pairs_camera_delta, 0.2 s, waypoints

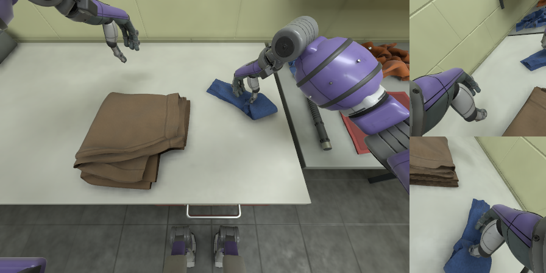R 136 -136 539, 14 60 79, -65 -55 53, 41, tips 15 19 124, 21 75 125, 4 75 125, -13 75 122. L -218 -244 455, 0 47 88, -35 83 -44, 43, tips 15 -18 124, 21 -76 125, 4 -76 125, -13 -76 121. Base. Head 0 62. Camera 1250, 0 -47 -88

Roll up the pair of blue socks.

R: position x=+0 y=-2 z=-4 rotation rx=+0.7 ry=-0.7 rz=+0.3 grip=+1 thumb thumb_x=+0 thumb_y=-1 thumb_z=+0 index index_x=+0 index_y=+1 index_z=+0 middle middle_x=+0 middle_y=+1 middle_z=+0 ring ring_x=+0 ring_y=+2 ring_z=+0 | L: grip=+1 thumb thumb_x=+0 thumb_y=+0 thumb_z=+0 index index_x=+0 index_y=+0 index_z=+0 middle middle_x=+0 middle_y=+0 middle_z=+0 ring ring_x=+0 ring_y=+0 ring_z=+0 | base forward=+0 left=+0 turn_left=+0.0
